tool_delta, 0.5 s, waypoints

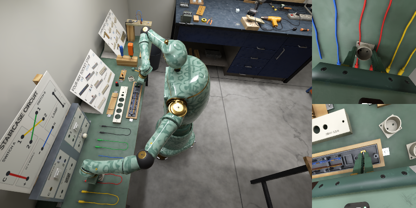R -103 1042 894, -37 93 3, 8 0 100, 5. L -287 1066 176, 0 100 0, -17 0 -99, 41. Base. Camera 1085, 5 83 56, 100 -6 0

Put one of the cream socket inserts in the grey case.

R499500501499499500515 L500499500500500500490 B500500500
